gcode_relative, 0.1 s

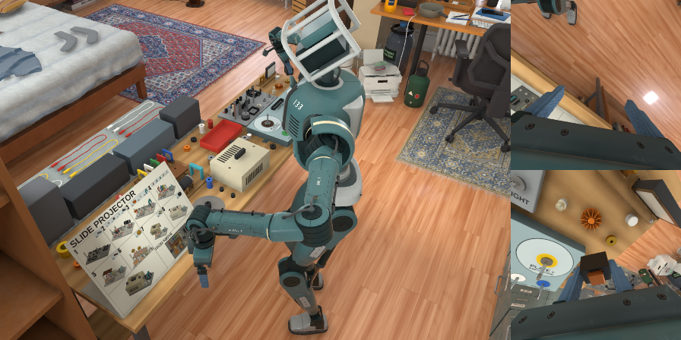R 113 -809 112, -33 -11 -94, 31 -95 0, 46. L 390 467 151, 0 0 -100, 1 100 0, 110. Base. Camera 218 1213 1201, 3 -75 -67, -100 -3 -1

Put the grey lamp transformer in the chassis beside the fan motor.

T1 G91 G1 X16.9 Y17.7 Z0.8 A-0.1 B0.1 C-3.8 S35.6
